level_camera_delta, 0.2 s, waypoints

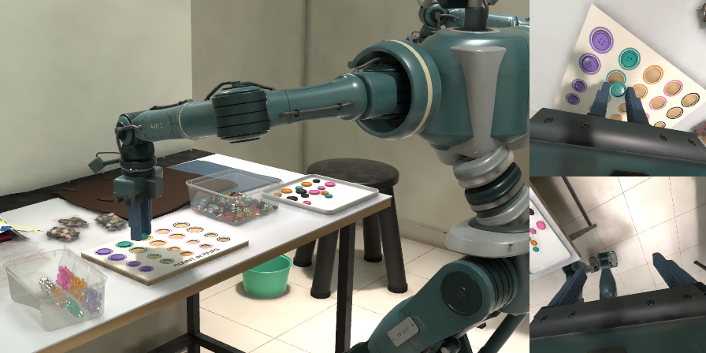R 419 381 1998, 0 100 0, 78 0 62, 110. L -238 552 1461, 0 100 1, 38 -1 93, 27. Base. Camera 602, 0 29 96, 100 -1 0

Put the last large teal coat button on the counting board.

R500500500 L493501498500501500495 B500500500
